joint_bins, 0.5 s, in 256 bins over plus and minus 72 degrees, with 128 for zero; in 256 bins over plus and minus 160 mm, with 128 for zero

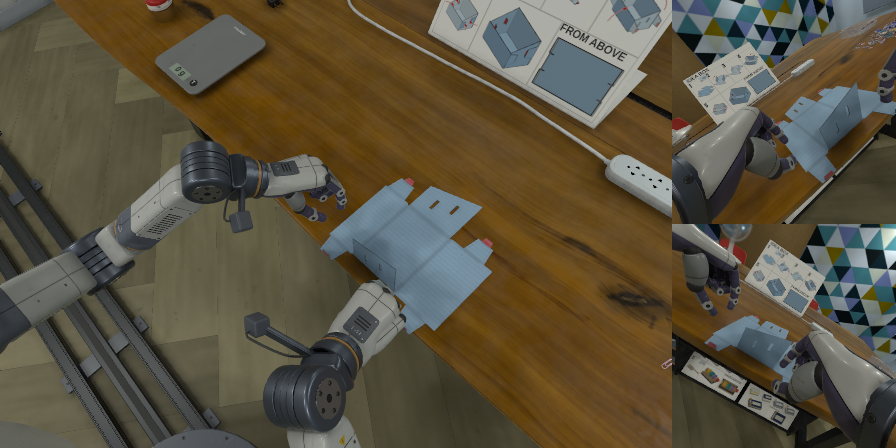R joints 39 23 -42 124 11 -88 51, 551 -53 66, 33 19 -93, 94 6 35, 11, tips 15 28 125, 15 65 126, 6 43 74, -10 40 66, -21 39 59. L joints 39 25 -24 106 40 -72 19, 625 114 68, 21 -30 -93, -90 31 -31, 12, tips 15 -28 125, 15 -65 125, 6 -44 74, -10 -40 66, -21 -39 59. Torso joints 506. Camera 393 -230 758, 28 40 -87, 72 -69 -9

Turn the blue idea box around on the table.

129 104 101 111 74 133 147 30 128 128 128 128 128 128 128 128 128 128 128 128 128 128 128 138 120 128 86 167 165 69 31 128 128 128 128 128 128 128 128 128 128 128 128 128 128 128 128
